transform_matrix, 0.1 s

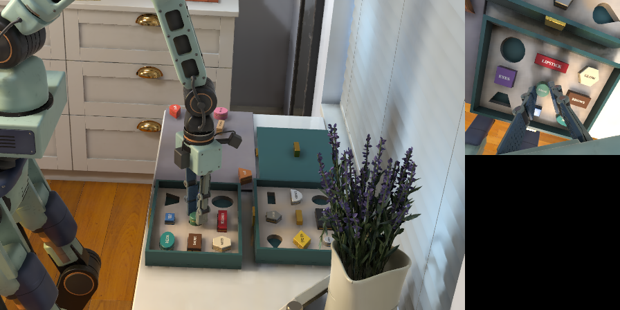R 422 -70 52, 1 0 -100, 57 -82 0, 29. Base. Camera 466 -1461 1015, 2 86 -51, 100 1 5
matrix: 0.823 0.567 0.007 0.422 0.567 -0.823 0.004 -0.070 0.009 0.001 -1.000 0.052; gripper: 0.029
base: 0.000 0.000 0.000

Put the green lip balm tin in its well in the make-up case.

matrix: 0.824 0.567 0.008 0.422 0.567 -0.824 0.004 -0.070 0.009 0.002 -1.000 0.048; gripper: 0.023
